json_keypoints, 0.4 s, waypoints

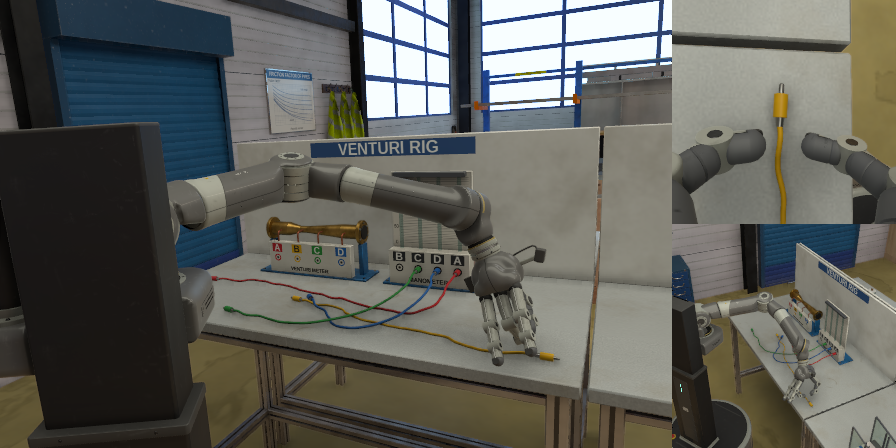R 84 -712 44, -30 -36 -88, -84 54 6, 27, tips 0 -26 158, 30 123 158, 0 24 160, -30 125 157. Base. Camera -824 -316 479, 98 -4 -20, -5 -100 -6
{"arm": {"points": [119.7, -668.4, 150.1, 103.5, -724.9, 42.8, 64.1, -699.4, 45.7], "thumb": [0.0, -26.4, 157.6], "index": [30.3, 123.3, 158.3], "middle": [0.0, 24.0, 160.2], "ring": [-30.3, 125.1, 156.5]}, "base": [0.0, 0.0, 0.000]}

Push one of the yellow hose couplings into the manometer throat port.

{"arm": {"points": [110.2, -682.0, 116.0, 88.5, -735.1, 9.1, 59.3, -715.8, 11.2], "thumb": [0.0, -21.4, 157.6], "index": [30.3, 125.1, 157.1], "middle": [0.0, 16.5, 160.3], "ring": [-30.3, 125.5, 156.7]}}
